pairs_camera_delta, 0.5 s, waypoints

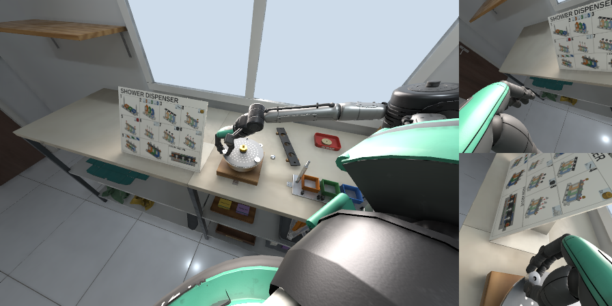R -18 -5 619, -2 70 72, -78 -45 42, 12, tips 16 34 124, 23 60 125, 5 64 125, -10 42 56, -22 42 51. L -363 17 201, -2 69 73, 53 62 -58, 96, tips 15 12 123, 21 -106 124, 4 -106 125, -13 -107 122, -28 -104 102. Base. Head -32 45. Camera 555, 2 -69 -72

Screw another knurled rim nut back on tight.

R: position x=-2 y=-3 z=+3 rotation rx=-0.4 ry=+40.1 rz=+42.0 grip=-12 thumb thumb_x=+0 thumb_y=+19 thumb_z=-7 index index_x=-2 index_y=-9 index_z=-3 middle middle_x=+0 middle_y=-10 middle_z=-4 ring ring_x=+0 ring_y=+0 ring_z=+0 little little_x=+0 little_y=+0 little_z=+0 | L: position x=+0 y=+0 z=+1 | base forward=+0 left=+0 turn_left=+0.0
